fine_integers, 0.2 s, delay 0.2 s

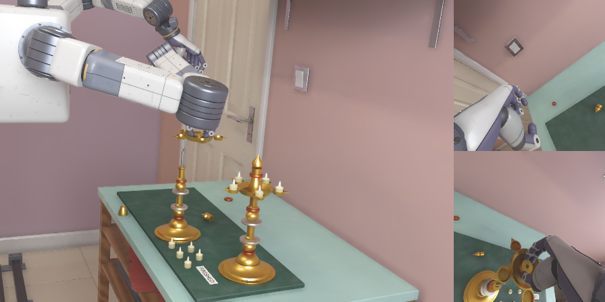R 470 -105 1118, 1 0 -100, 96 -29 1, 22, tips 15 29 124, 23 65 125, 6 66 125, -10 43 56, -22 42 51. L 540 200 1233, 0 0 -100, -100 0 0, 24, tips 16 -20 107, 16 -74 107, 6 -43 74, -10 -40 66, -22 -40 59. Base. Camera -83 -1474 1440, 41 88 -24, 91 -40 8
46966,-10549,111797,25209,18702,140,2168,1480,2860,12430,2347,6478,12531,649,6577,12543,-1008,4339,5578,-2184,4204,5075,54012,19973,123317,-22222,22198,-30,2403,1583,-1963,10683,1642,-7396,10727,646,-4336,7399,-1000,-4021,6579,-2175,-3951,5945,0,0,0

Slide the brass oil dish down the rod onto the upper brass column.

44035,-7826,110225,25700,18052,-77,683,1629,4691,11837,2213,5666,12305,611,5654,12202,-1033,4279,5600,-2142,4192,5099,53978,19997,123349,-22224,22196,-53,2448,1586,-1956,10684,1618,-7380,10718,647,-4337,7410,-1005,-4069,6530,-2169,-3958,5922,0,0,-2
